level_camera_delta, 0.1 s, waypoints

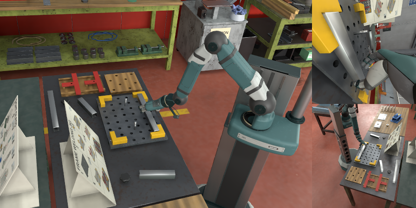R 70 1125 1381, -19 79 59, -97 -7 -22, 49, tips 15 15 124, 24 78 125, 6 79 125. Base. Camera 1196, 6 61 79, 100 -10 0

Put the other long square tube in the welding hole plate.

R500481499500500500501t500499500i500500500m500501500 B500500500
